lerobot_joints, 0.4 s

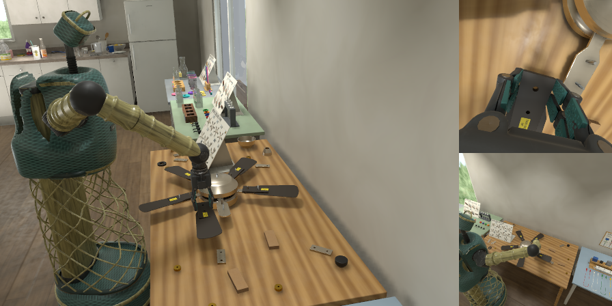R joints 125 47 27 107 -75 -51 -63, 702 -369 873, 1 -1 -100, 97 26 1, 53. Torso joints 663. Base. Camera 984 -1802 1708, -10 92 -39, 99 9 -4
{"j1.pos": 125.4, "j2.pos": 46.9, "j3.pos": 27.1, "j4.pos": 107.0, "j5.pos": -74.5, "j6.pos": -51.2, "j7.pos": -63.5, "grip.pos": 48, "t1.pos": 662.5, "forward.pos": 0.0, "left.pos": 0.0, "turn_left.pos": 0.0}

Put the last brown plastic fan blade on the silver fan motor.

{"j1.pos": 126.1, "j2.pos": 45.3, "j3.pos": 27.9, "j4.pos": 110.4, "j5.pos": -74.7, "j6.pos": -50.9, "j7.pos": -58.4, "grip.pos": 38, "t1.pos": 661.2, "forward.pos": 0.0, "left.pos": 0.0, "turn_left.pos": 0.0}
